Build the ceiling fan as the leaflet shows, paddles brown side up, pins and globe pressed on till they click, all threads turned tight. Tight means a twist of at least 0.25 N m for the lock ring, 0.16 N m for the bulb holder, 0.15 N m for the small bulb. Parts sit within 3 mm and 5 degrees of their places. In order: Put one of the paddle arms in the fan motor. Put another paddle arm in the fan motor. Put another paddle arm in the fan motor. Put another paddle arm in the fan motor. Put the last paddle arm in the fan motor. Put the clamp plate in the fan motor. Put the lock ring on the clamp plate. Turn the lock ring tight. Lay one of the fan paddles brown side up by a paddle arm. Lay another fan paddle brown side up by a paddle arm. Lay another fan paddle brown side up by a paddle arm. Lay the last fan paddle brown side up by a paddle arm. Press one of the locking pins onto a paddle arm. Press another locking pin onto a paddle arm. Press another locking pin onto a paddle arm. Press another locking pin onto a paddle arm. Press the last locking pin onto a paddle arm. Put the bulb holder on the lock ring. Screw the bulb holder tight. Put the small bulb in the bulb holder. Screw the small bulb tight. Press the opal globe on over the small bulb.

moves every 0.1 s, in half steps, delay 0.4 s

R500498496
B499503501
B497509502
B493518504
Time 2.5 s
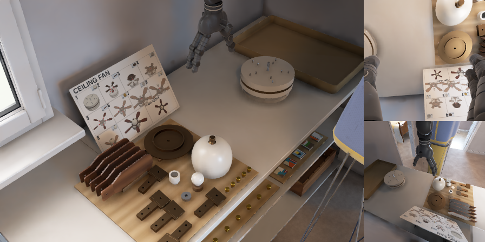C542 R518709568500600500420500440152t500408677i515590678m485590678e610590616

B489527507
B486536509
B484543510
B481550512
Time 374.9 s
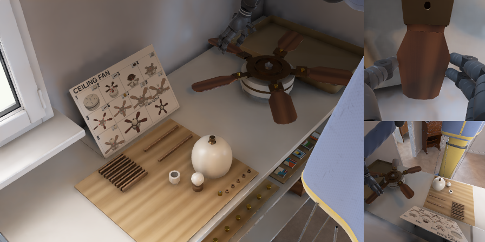C542 R547771684470595505425480437086t500443677i515552678m485551678e618652582

Rt500497500
Rm500505500
hold
R503492492
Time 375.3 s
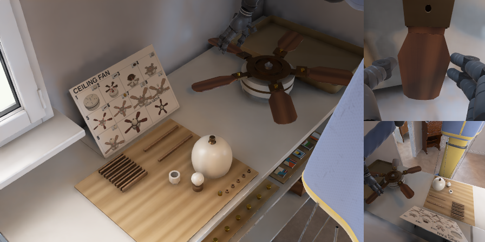C542 R548771684470595505425480437092t500440677i515555678m485554678e619652582

R505474493
R509452493t500507500i500496500m500496500
R513426485500498500500t500514500i500488500m500489500
R511414469500498498500m500489500
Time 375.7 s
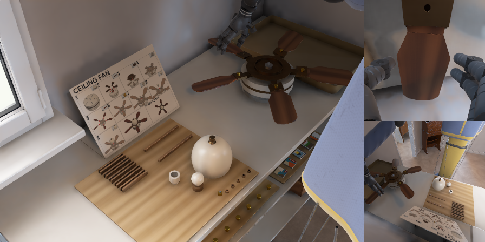C542 R547771684470595505425480437102t500437677i515561678m485561678e619652582

R503428442498498496500i500488499m500489499
R492458412498496496500i500488491m500488492
R485480393498494496500t500508491i500488486m500488487
R482490381497494494500t500511486i500488484m500487484
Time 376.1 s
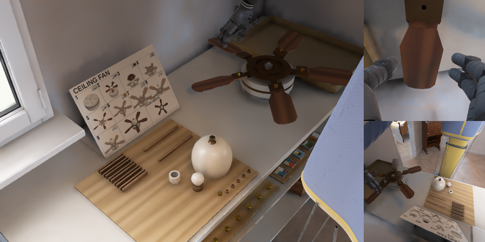C542 R548762684470595506426480436092t500443677i515557678m485557678e628644586

R479496369497492494500t500512484i500490490m500489489
R478498365497492494500t500510489i500489495m500490494
R478498365495494494500t500507494i500490498m500491498
R480498367495494494500t500504498i500489499m500489499
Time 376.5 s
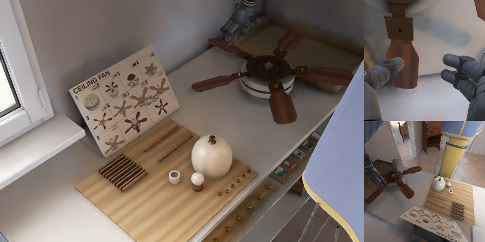C542 R547751664473596505427483434061t500455673i515538668m485539669e648635590

R478498367497492494500t500503500i500495500m500495500
R478498367497492494500t500506500i500495500m500495500
R478498367497494494500t500507500e486506499
R478498365497494492500e474502500
